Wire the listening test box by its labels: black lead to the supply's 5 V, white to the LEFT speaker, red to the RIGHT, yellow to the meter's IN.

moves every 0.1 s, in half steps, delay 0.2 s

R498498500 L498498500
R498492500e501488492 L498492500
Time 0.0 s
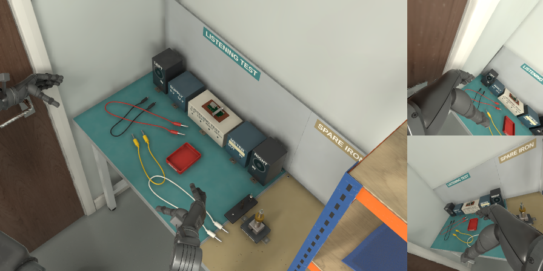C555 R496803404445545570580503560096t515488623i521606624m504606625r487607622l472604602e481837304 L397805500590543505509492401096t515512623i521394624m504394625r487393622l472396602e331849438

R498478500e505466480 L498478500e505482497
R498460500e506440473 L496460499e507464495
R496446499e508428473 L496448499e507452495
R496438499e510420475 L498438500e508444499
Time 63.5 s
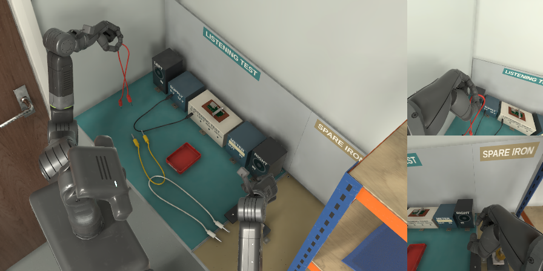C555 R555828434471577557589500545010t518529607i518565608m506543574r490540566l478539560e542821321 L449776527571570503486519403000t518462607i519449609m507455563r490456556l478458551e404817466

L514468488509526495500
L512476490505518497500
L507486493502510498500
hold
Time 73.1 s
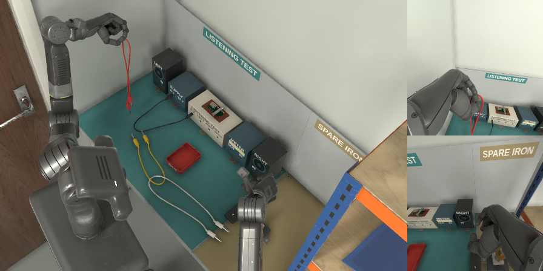C555 R555828434471577557589500545010t518529607i518565608m506543574r490540566l478539560e542821321 L453767524574567491464527411000t518462607i519449609m507455563r490456556l478458551e405811471

L507498491510518497500
L514498486512522498500
L519498479512522498500
L527498469512522498500
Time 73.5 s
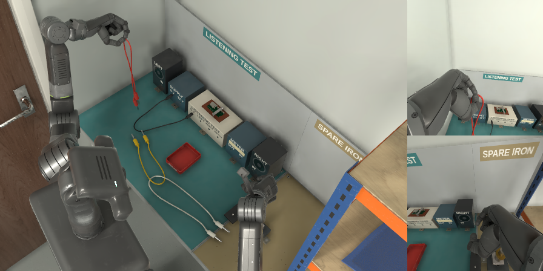C555 R555828434471577557589500545010t518529607i518565608m506543574r490540566l478539560e542821321 L454767523574567489458532415000t518462607i519449609m507455563r490456556l478458551e406811471

L532498462510522497500
L541496455510524497500
L548498448512524498500
L555496439512522498500
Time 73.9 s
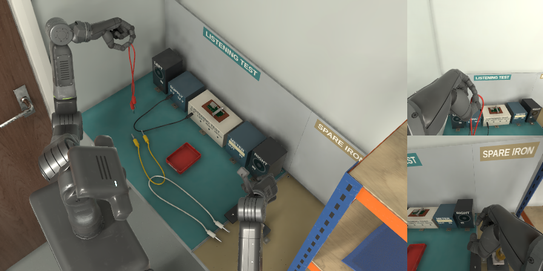C555 R555828434471577557589500545010t518529607i518565608m506543574r490540566l478539560e542821321 L459768518573567483447538424000t518462607i519449609m507455563r490456556l478458551e408813470

L560498432512522498500
L568498423510522497500
L572498417513522496500
L580496410513522496500
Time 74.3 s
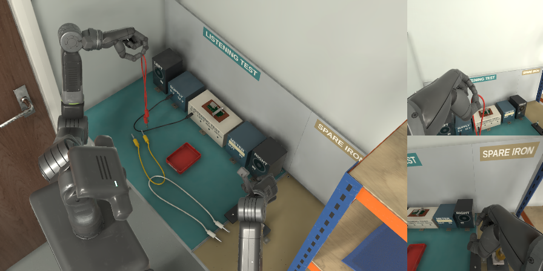C555 R555828434471577557589500545010t518529607i518565608m506543574r490540566l478539560e542821321 L472768504570567477436546439000t518462607i519449609m507455563r490456556l478458551e413816468

L582496409513522496500
L582498407510524497500
L582498407510522499500t502486492i503513490
L584498405507520505500t502484490i504515488e541494508
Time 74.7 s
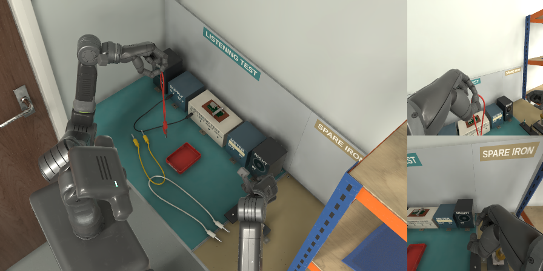C555 R555828434471577557589500545010t518529607i518565608m506543574r490540566l478539560e542821321 L485768489568568473430551451000t518462607i519449609m507455563r490456556l478458551e418819467

L584496407504518513500t502482488i504517486e546480519
L584496405501518518500t503480486i505519484e551468527
L582496407501518520500t503478484i505520482e557460528
L581498411499516518500t503477483i505521481e567460524
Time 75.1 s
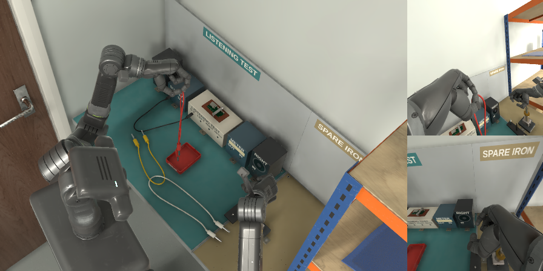C555 R555828434471577557589500545010t518529607i518565608m506543574r490540566l478539560e542821321 L502768470560573467421549464000t518462607i519449609m507455563r490456556l478458551e425818468

L579498414499516518500e576460517
L572500419499516520500e579462509
L565502425501516520500e579464501
L560506434501516518500
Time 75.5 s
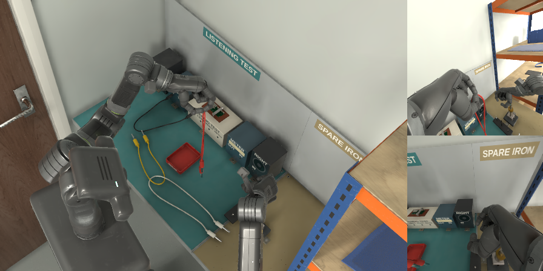C555 R556828434471577557589500545010t518529607i518565608m506543574r490540566l478539560e542821321 L518768451544581460410536475000t518461607i519449609m507455563r490456556l478458551e442809473

L553508441501516518500
L544514450501516518500
L536520459501516518500t503479485i505520483
L529526466501516518500t502482489i504517487m500500499r500500499l500500499
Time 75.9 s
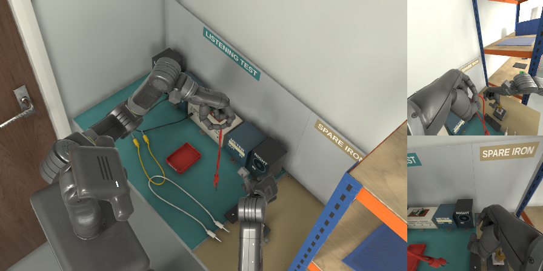C555 R556828434471577557589500545010t518529607i518565608m506543574r490540566l478539560e541821321 L529771440528586457404524486000t518461607i519449609m507455563r490456556l478458551e455803472

L524530473501516520500t502487492i503513491
L517536480501516520500t501488493i502512492
L510540489499516518500i503512491
L502542498500510512500m500500501
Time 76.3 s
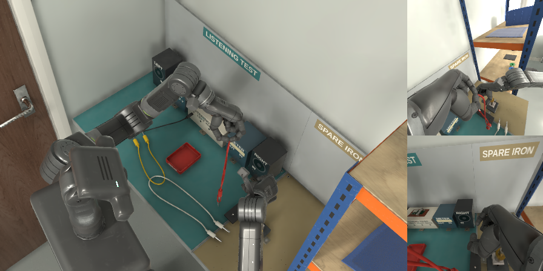C555 R556828434471577557589500545010t518529607i518565608m506543574r490540566l478539560e541821321 L533776435513589456401512495000t518462607i519449609m507455562r490457555l478458550e460801470

L499542510l500500501
L499542532502492502500
L505542553502482502500r500500501
L510544570503474505500
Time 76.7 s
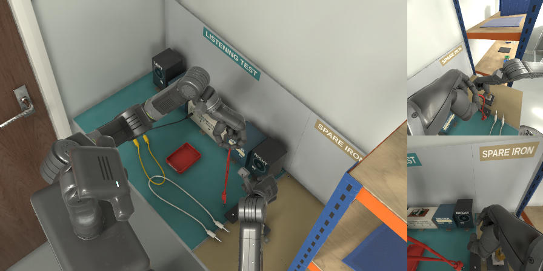C555 R556828434471577557589500545010t518529607i518565608m506543574r490540566l478539560e541821321 L534785435504589455400505501000t518462607i519449609m507455562r490457555l478458550e460803469

L511546578505470505500
L504544585505468505500
L488542583503468505500
L465538578502472502500
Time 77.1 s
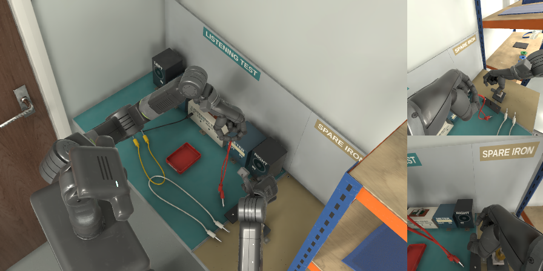C555 R556828434471577557589500545010t518529607i518565608m506543574r490540566l478539560e541821321 L536794449509590458401502484000t518462607i519449609m507455562r490457556l478458551e453806471

L443534571500474500500e426524508
L430530565500478500500
L426530562498478500500
L427532560498480500500
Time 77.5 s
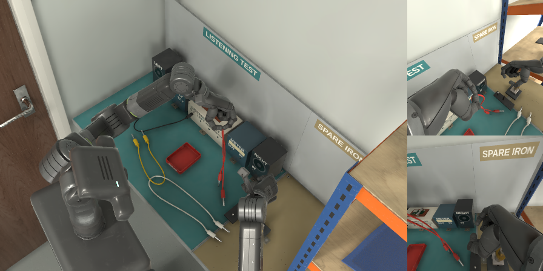C555 R556828434471577557589500545010t518529607i518565608m506543574r490540566l478539560e541821321 L529802465515591461406501466000t518462607i519449609m507455562r490457556l478458551e441809473

L429536559498480500500
L431540557500482500500
L433546557500482500500
L434552553500484500500
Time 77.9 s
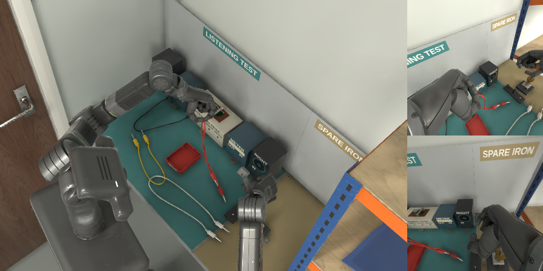C555 R555828434471577557589500545010t518529607i518565608m506543574r490540566l478539560e542821321 L515809477521590462412500453000t518462607i519449609m507455562r490457556l478458551e424812473

L436558549500486500500e432520468
L441562546500488500500
L445568543500488500500
L448574539500488502500
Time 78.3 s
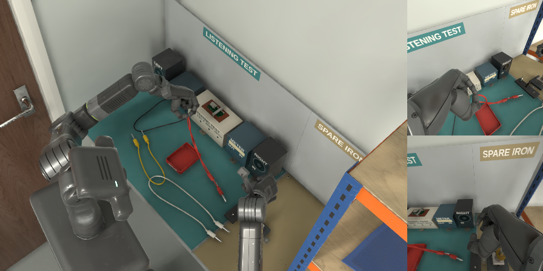C555 R555828434471577557589500545010t518529607i518565608m506543574r490540566l478539560e542821321 L502820488525590464417501444000t518462607i519449609m507455562r490457556l478458551e408815468

L452578536500490502500
L459582531502488502500
L466588525502486502500
L473594518502482502500
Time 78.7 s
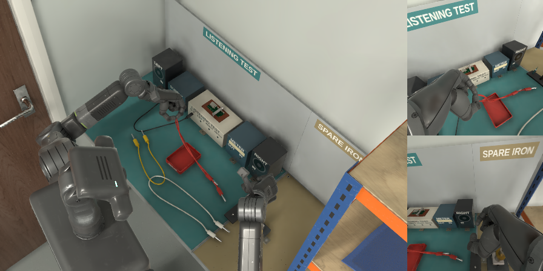C555 R555828434471577557589500545010t518529607i518565608m506543574r490540566l478539560e542821321 L492837497527590466422500437000t518462607i519449609m507455562r490457556l478458551e397820459

L480594513502480502500
L487594504504480503500
L494588499504480503500t502487492i503513490
L499578496504482501500t502488493i503512491
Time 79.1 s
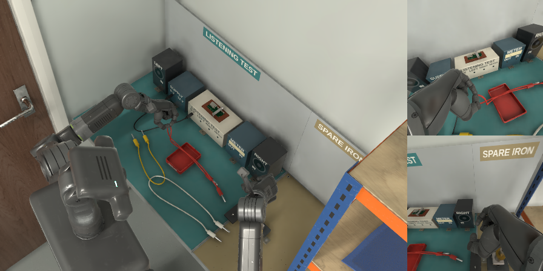C555 R555828434471577557589500545010t518529607i518565608m506543574r490540566l478539560e542821321 L488853501530590469430499429000t518462607i519449609m507455562r490457556l478458551e395825453

L501564496502484500500
L503550496502488500500
L503534496502490502500
L501518496
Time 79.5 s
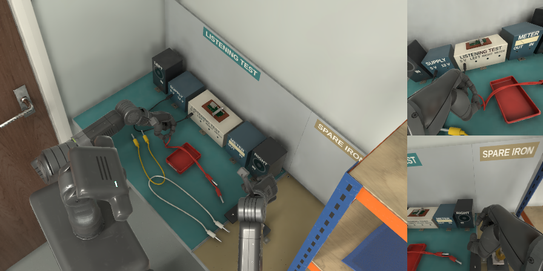C555 R555828434471577557589500545010t518529607i518565608m506543574r490540566l478539560e542821321 L487869501533591475439500421000t518462607i519449609m507455562r490457556l478458551e396831444

hold
L500498498
hold
hold
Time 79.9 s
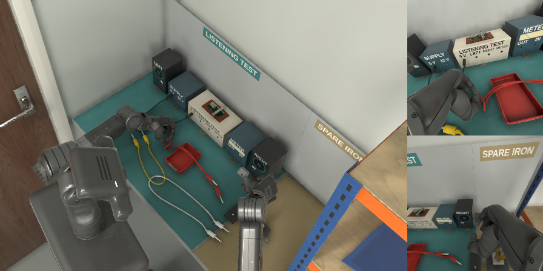C555 R555828434471577557589500545010t518529607i518565608m506543574r490540566l478539560e542821321 L487872500533591476441500419000t518462607i519449609m507455562r490457556l478458551e397832442

L500502498t501490494i502509493m500500501l501501501
L500506498t500499498i500499496m500502503r500500503
L500506498t500508499i499487498m499500506r500504506l501504505
Lt500513500i498484499m499500507r500504507l500502504
Lt500514501i498485501m500500505r500502507
Lt500507501i499493501m500500503l501500502
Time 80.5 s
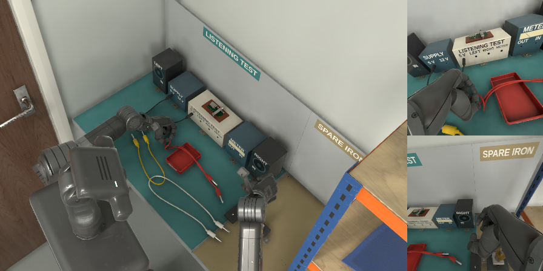C555 R555828434471577557589500545010t518529607i518565608m506543574r490540566l478539560e542821321 L487873500533591476441500419000t518462605i519446606m507456566r490458559l478459553e397832442

Lm500501504r500500502l501500502
Lr500500501
Ll500500502
Lm500500501
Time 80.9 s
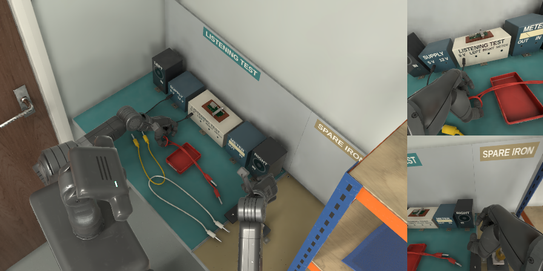C555 R555828434471577557589500545010t518529607i518565608m506543574r490540566l478539560e542821321 L487873500533591476441500419016t517475607i517432608m506456571r490460566l479461557e397832442

Lt499506500i499494500l500500502
L499498496t498511502i498489502
L495498493t497513506i498486506
L493498489i499491506
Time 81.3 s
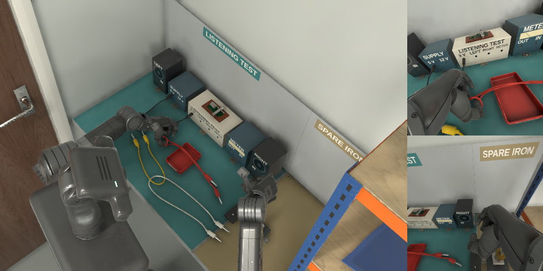C555 R555828434471577557589500545010t518529607i518565608m506543574r490540566l478539560e542821321 L487873500533591476441500419020t517478607i517429608m506457574r490460566l479461559e397832442

L493498489t499505504
L495498489
L495496491
L495494491
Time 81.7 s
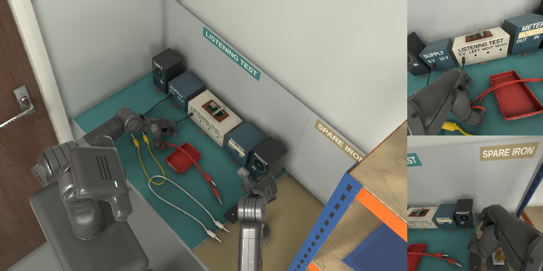C555 R555828434471577557589500545010t518529607i518565608m506543574r490540566l478539560e542821321 L486873499533591476441500419037t515489613i515417614m506456574r490460566l479461560e396833441

L495492491
L495488491
L495482493
L495476493
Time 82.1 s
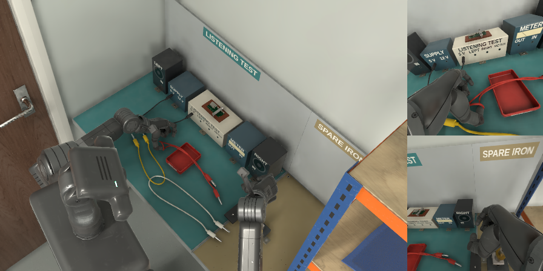C555 R555828434471577557589500545010t518529607i518565608m506543574r490540566l478539560e542821321 L485872497533591476441500419037t515489613i515417614m506456574r490460566l479461560e394832440

L497466492
L495458489
L495454491e494496499
L493456491e494496499
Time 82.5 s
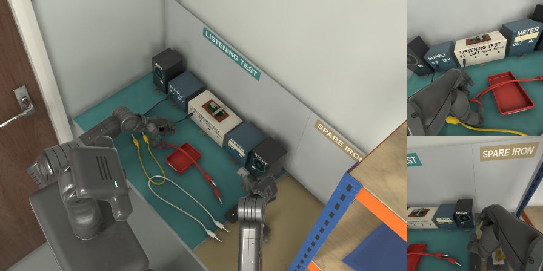C555 R555828434471577557589500545010t518529607i518565608m506543574r490540566l478539560e542821321 L484867496533591476441500419037t515489613i515417614m506456574r490460566l479461560e393832440

L497466492e494498501
hold
hold
hold
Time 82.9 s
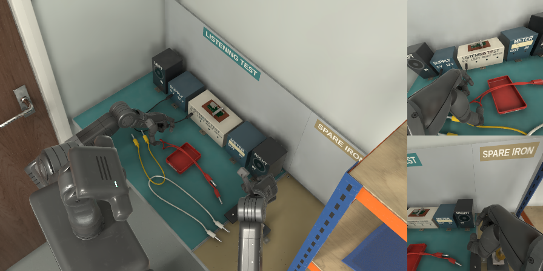C555 R555828434471577557589500545010t518529607i518565608m506543574r490540566l478539560e541821321 L483860495533591476441500419037t515489613i515417614m506456574r490460566l479461560e392831440

L500498498
L503498494t500497495i500503495
L512498475500496498500t501491493i501509493
L521498454500492498500t502488494i502511494
L532498430498486498500t502490497i502510498
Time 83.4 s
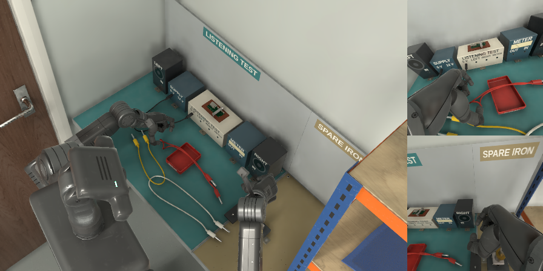C555 R555828434471577557589500545010t518529607i518565608m506543574r490540566l478539560e542821321 L483860494533591476441500419034t515487611i515420611m506456574r490460566l479461560e391831440

L540498415498484498500t500497499i500502499
L549498400498482498500t501491497i501508497m500500498r500499498l500500498
L550498394500482498500t500501500i500502500m500500501r500499500l501500500
L552498392499480496500t500501500m500500501
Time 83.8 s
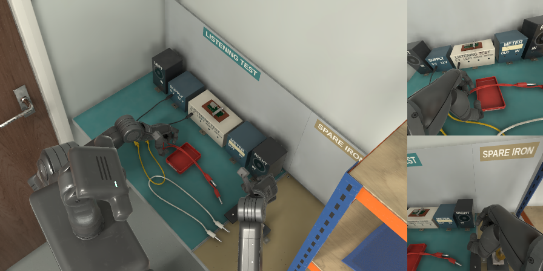C555 R555828434471577557589500545010t518529607i518565608m506543574r490540566l478539560e542821321 L490860481536591479449500414019t516477606i517429607m506456574r490460566l479461559e395836431

L552498392499480496500t500501500i500502500m500500501r500500501l500500501e533520428
L552500394498480498500t501490497i502510496m500500497r500500498l500500498e518510458
L550502392498482498500t500499500i500501500m500500499r500501500l500500501e513504480
L549508396498482498500t500501501i499496502m500500501l500500501e519506482
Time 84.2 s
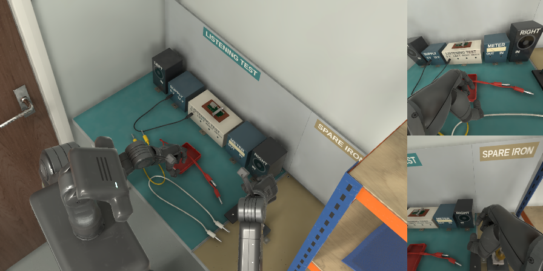C555 R555828433471577557589500545010t518529607i518565608m506543574r490540566l478539560e542821321 L500860460541590483461501408015t517475606i517434607m506457574r490459566l479461559e403842414

L552512394499480496500e526508486
L551518396499480496500e534508491
L549522398499480496500e541508496
L543524409498484498500e542506500
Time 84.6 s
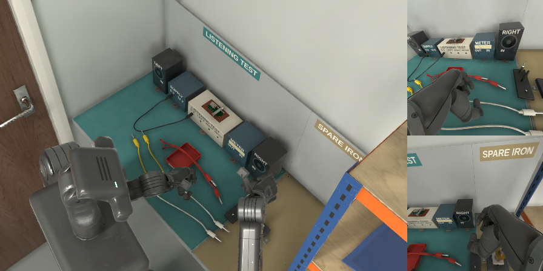C555 R555828433471577557589500545010t518529607i518565608m506543574r490540566l478539560e541821321 L511862437545588489475501403015t517474606i517432608m506457574r490460566l479461560e408844410

L537524424498486498500e542506504
L528520443498490498500e537504507
L520516458498492498500e529504508
L510510475e517502507
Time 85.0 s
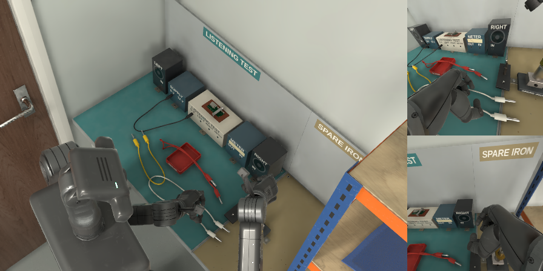C555 R556828433471577557589500545010t518529607i518565608m506543574r490540566l478539560e542821321 L518867423548588493484500401015t517474606i517432608m506457574r490460566l479461560e414845410

L503502490500498500500e508500503
hold
L500498502
hold
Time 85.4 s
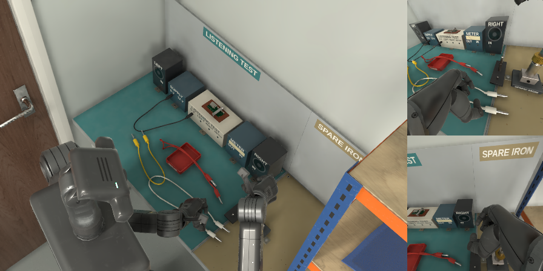C555 R556828433471577557589500545010t518529607i518565608m506543574r490540566l478539560e542821321 L521868419548587494487501401015t517474606i517432608m506457574r490460566l479461560e418845411

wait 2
L498500502
hold
L498500502
hold
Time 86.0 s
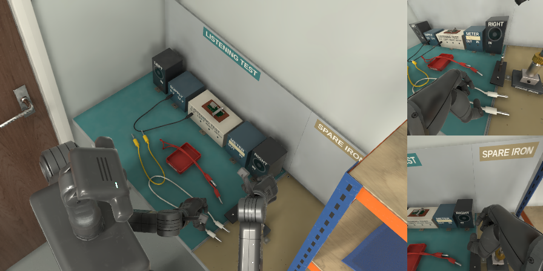C555 R556828433471577557589500545010t518529607i518565608m506543574r490540566l478539560e541821321 L520868419548587494487500401015t517474606i517432608m506457574r490460566l479461560e418845411

hold
L502500500
L514506498495500503500e522500515
L529512498491500509500e544500529
L545518498486500512500e565498538
L551522497484502514500e570496534
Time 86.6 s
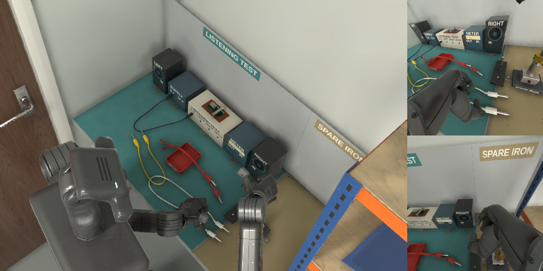C555 R555828433471577557589500545010t518529607i518565608m506543574r490540566l478539560e541821321 L521869419548588493487499401015t517474606i517432608m506457574r490460566l479461560e419845412

L547526497486502512500e562492533
L533526497489500508500e546492531
L518524499e525494522
L508520499
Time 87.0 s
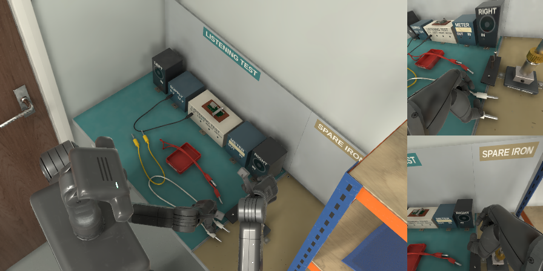C555 R556828433471577557589500545010t518529607i518565608m506543574r490540566l478539560e542821321 L530874418540590484487489402015t517474606i517432608m506457574r490460566l479461560e432844419

L506512503510500499500
L505508507518500499500
L505504507521492497500
L505504507517484496500
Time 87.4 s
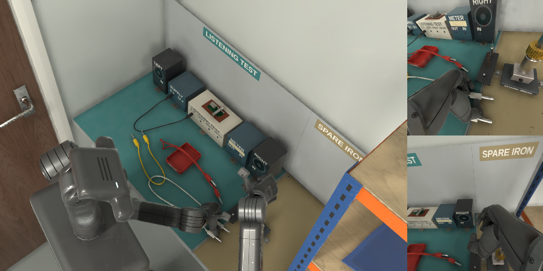C555 R556828433471577557589500545010t518529607i518565608m506543574r490540566l478539560e542821321 L533878418539591484487488402015t517474606i517432608m506457574r490460566l479461560e435844421

L503502505510484497500
hold
hold
hold
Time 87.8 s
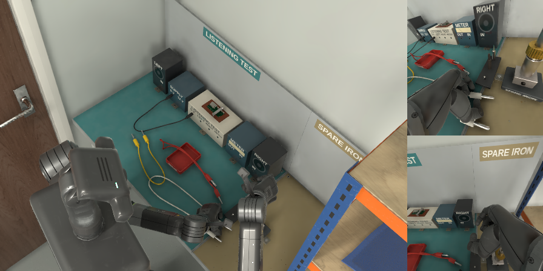C555 R556828433471577557589500545010t518529607i518565608m506543574r490540566l478539560e542821321 L534879420541591497495499400015t517474606i517433607m506457574r490460566l479461560e438844418

hold
hold
hold
Lt500495500i500504500
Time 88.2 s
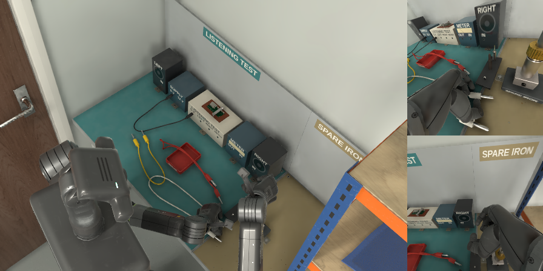C555 R556828433471577557589500545010t518529607i518565608m506543574r490540566l478539560e542821321 L534879420541591498496500400015t517474606i517433607m506457574r490460566l479461560e438844418

hold
Li501504500
Lt500502500i501505501
hold
Li500505500
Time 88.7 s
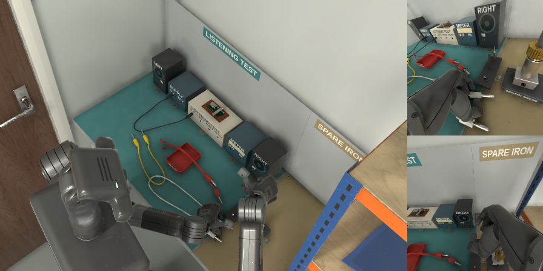C555 R556828433471577557589500545010t518529607i518565608m506543574r490540566l478539560e542821321 L534879420541591498496500400011t517472607i518436607m506457574r490460566l479461560e438844418

L498502498i500505500
Li500505500
Li501505500
Li501505500
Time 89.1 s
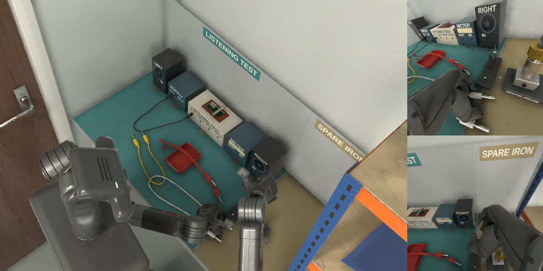C555 R556828433471577557589500545010t518529607i518565608m506543574r490540566l478539560e542821321 L534879420541591498496500400011t517474607i518441608m506457574r490460566l479461560e438844418

Li501505500
Lt500494498i500504497m500500499l500500499
Lt501485494i502512492m500500497r500499498l500500497
L500502498t503477489i504518486r500500497l501500497
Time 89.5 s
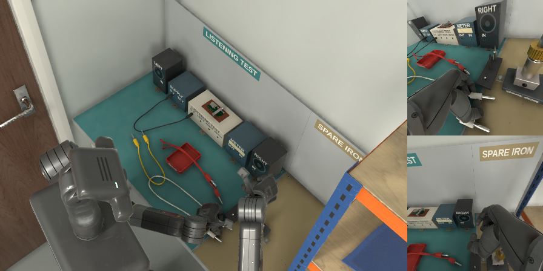C555 R556828433471577557589500545010t518529607i518565608m506543574r490540566l478539560e542821321 L534879420541591498496500400009t517475607i519445608m506457574r490460566l479461560e438844418

Lt502477488i504519487m500500497r500500497
Lt502478487i504520487m500500497r500500497l501499497
Lm500500497r500500497
Lt502478486i505521486m500500497r500500497
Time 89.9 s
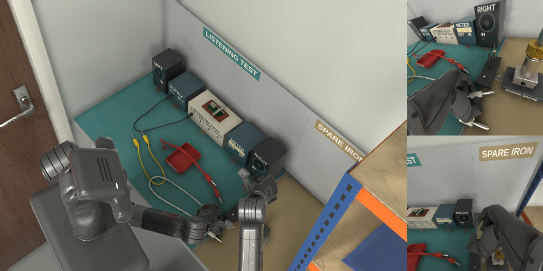C555 R556828433471577557589500545010t518529607i518565608m506543574r490540566l478539560e542821321 L534879419541591498496500400003t519469607i519446606m506457571r490460563l479461557e438844418

Lm500500497r500500497l500500498
L497496504
L495478503t501477485i505522485m500500497r500499497l500500498
R497498495 L491458507499500496500
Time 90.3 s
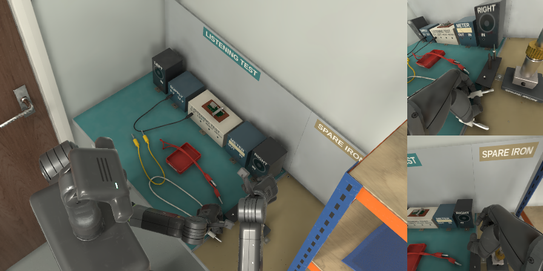C555 R556828433471577557589500545010t518529607i518565608m506543574r490540566l478539560e542821321 L534879420541591498496500400002t520468608i519446607m506456568r490460560l479460554e438844418

R485500478 L479434517497504490500t500479486i505521486m500500497l500499498
R474506456 L464426527494506483500t499484489i504518489r499499499
R461510432 L448418537493508477500t499488492i503514492m500499498r499499498e428496550
R454514415 L441418542492508473500t499489493i503513493l500499499e415490559
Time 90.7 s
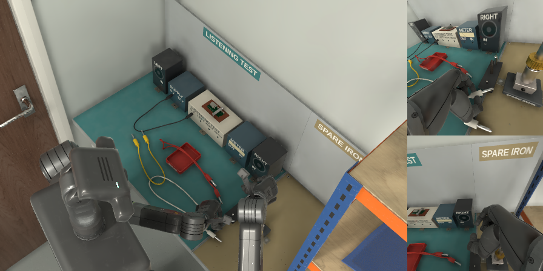C555 R555828432471577557589500545010t518529607i518565608m506543574r490540566l478539560e541821320 L533872421543590497495499400002t520467608i519446608m507456564r491459557l479460552e436844419

R451520402 L436424551496508471500t499488492i503515491m500499499r500498499e404482563
R456528395500498500500 L433436559498506471500t499486491i504517489e396474560
R467538390 L430450569502502474500t498488493i503515491e388464561
R483544394 L429460575506500475500t498490494i503514492e385452556
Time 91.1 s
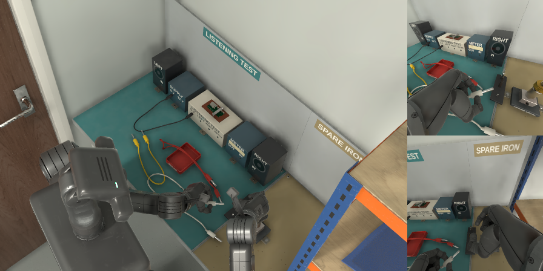C555 R546832414471577558590500544010t518529607i518565608m506543574r490540566l478539560e536825299 L521855431559580490489497401002t520467608i519445609m506455562r490458555l478458550e415841432

R507548422 L430472579509496477500e388442551
R529546456 L430482583511496479500i503514491e391434545
R542538490 L431486585511494481500e396426538
R541526510 L431488585511494481500e401422530
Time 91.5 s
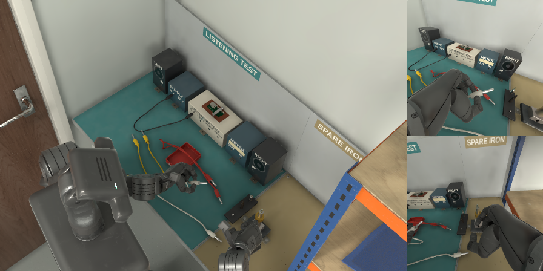C555 R544840396471577558589500545010t518529607i518565608m506543574r490540566l478539560e531821279 L507847445572569494489502401003t520468608i518445609m506455562r490457555l478458550e393830443

R526510514 L435486584510492483500e414424522
L437492586510490487500e431432514
L451498590508480497500e462458511
L466508594505470507500t499489493i503516490e499488510
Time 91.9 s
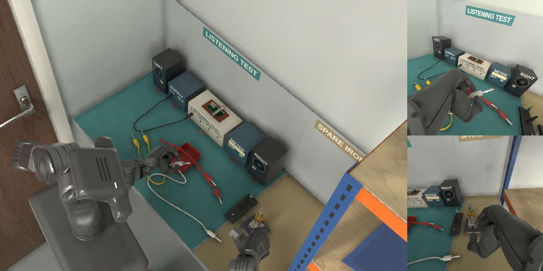C555 R550845397471577557589500545010t518529607i518565608m506543574r490540566l478539560e532821280 L496845460579562500493509401003t520468608i518445609m506455562r490457555l478458550e379818447

L489516591501462518500t500486492i504517488
L506522584496458528500t500484490i504519486
L520526572493458533500t500486492i504517488
L527530566493458533500t500484491i504519487
